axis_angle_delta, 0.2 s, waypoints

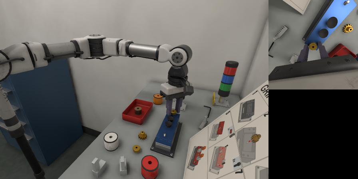R 824 -7 74, -1 0 -100, -97 -23 1, 33. Base. Camera 594 -459 409, 14 89 -44, 99 -17 -2

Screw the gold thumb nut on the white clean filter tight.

position: 0.0 -0.1 0.0; rotation: 0.01 -0.01 1.00 28.0
